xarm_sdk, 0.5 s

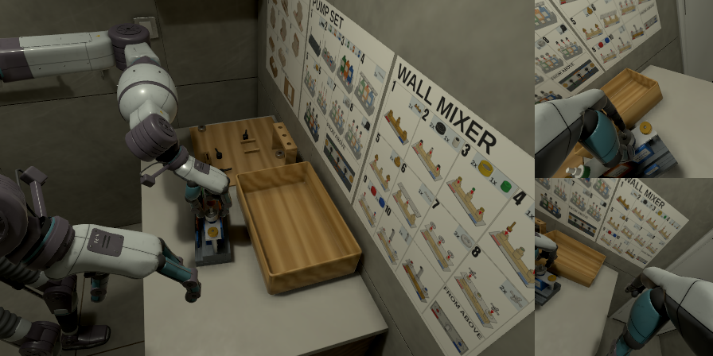R 613 -353 1211, 1 0 -100, 100 0 1, 119, tips 21 -14 152, 30 130 154, 6 130 154. L 700 -48 1038, -2 -2 -100, -100 3 2, 19, tips 22 -30 154, 22 -86 155, 9 -55 81. Camera 765 -637 1711, 10 72 -69, 99 -11 2
right.set_servo_cartesian([612.7, -353.4, 1210.7, 179.7, 0.0, 90.0])
right.set_gripper_position(850)
right.move_thumb(21.3, -13.7, 151.9)
right.move_index(29.9, 129.7, 153.6)
right.move_middle(5.8, 130.3, 154.5)
left.set_servo_cartesian([700.3, -48.5, 1038.3, 178.8, -1.2, -91.8])
left.set_gripper_position(138)
left.move_thumb(22.3, -30.5, 153.7)
left.move_index(22.4, -85.7, 155.2)
left.move_middle(8.7, -54.8, 80.9)

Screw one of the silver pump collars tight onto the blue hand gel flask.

right.set_servo_cartesian([612.7, -354.0, 1210.1, 179.7, -0.1, 90.1])
right.move_thumb(21.2, -13.5, 151.9)
right.move_index(30.0, 129.5, 153.6)
right.move_middle(5.7, 130.2, 154.5)
left.set_servo_cartesian([699.1, -50.5, 1038.2, 179.4, 0.8, -30.9])
left.set_gripper_position(0)
left.move_thumb(21.9, -40.2, 152.1)
left.move_index(23.7, -75.5, 153.8)
left.move_middle(8.7, -54.7, 91.5)
